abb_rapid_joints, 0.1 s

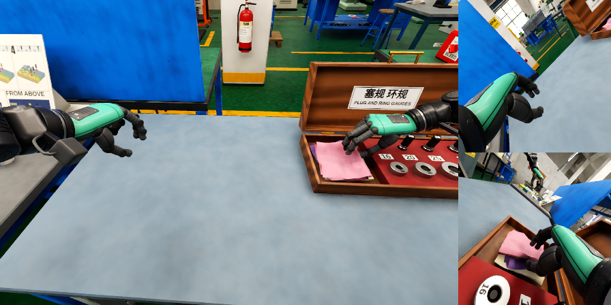R joints 81 42 -76 32 141 -96 -104, 574 -311 55, 0 41 -91, -1 91 41, 33, tips 15 23 124, 24 71 125, 7 71 125, -10 41 65, -21 39 59. L joints 58 96 -53 138 55 -36 43, 466 244 153, 33 -11 -94, -89 31 -34, 29, tips 15 -25 124, 24 -69 125, 6 -69 125, -10 -41 66, -22 -40 59. Torso joints 229. Base. Head 4 36. Camera 149 6 444, 72 6 -70, 7 -100 -1
T_ROB_R: MoveAbsJ [81.5,42.0,-76.0,31.5,141.0,-95.9,-103.9], vmax, fine, tool0;
T_ROB_R: g_MoveTo 33.1;
T_ROB_R: Set_thumb [15.2,22.7,124.1];
T_ROB_R: Set_index [24.0,70.6,125.0];
T_ROB_R: Set_middle [6.7,70.9,124.9];
T_ROB_R: Set_ring [-10.0,40.7,65.0];
T_ROB_R: Set_little [-21.2,39.4,59.5];
T_ROB_L: MoveAbsJ [58.3,96.2,-52.6,138.2,55.3,-36.4,43.1], vmax, fine, tool0;
T_ROB_L: g_MoveTo 28.9;
T_ROB_L: Set_thumb [15.3,-24.8,124.3];
T_ROB_L: Set_index [24.0,-68.7,125.0];
T_ROB_L: Set_middle [6.1,-68.6,125.5];
T_ROB_L: Set_ring [-10.1,-40.7,66.0];
T_ROB_L: Set_little [-21.9,-39.6,59.2];
Set_torso [229.4];
Set_base [0.0,0.0,0.0];
Set_head [4.0,36.0];

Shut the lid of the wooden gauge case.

T_ROB_R: MoveAbsJ [81.5,41.8,-76.0,31.2,141.0,-96.0,-103.9], vmax, fine, tool0;
T_ROB_R: g_MoveTo 33.5;
T_ROB_R: Set_thumb [15.4,22.3,123.9];
T_ROB_R: Set_index [23.8,71.1,125.8];
T_ROB_R: Set_middle [6.6,71.3,124.9];
T_ROB_R: Set_ring [-10.0,40.7,65.5];
T_ROB_R: Set_little [-20.7,39.4,59.8];
T_ROB_L: g_MoveTo 28.8;
T_ROB_L: Set_thumb [15.2,-24.5,124.6];
T_ROB_L: Set_ring [-10.1,-40.7,66.1];
T_ROB_L: Set_little [-21.4,-39.7,58.7];
Set_base [0.0,0.2,0.0];
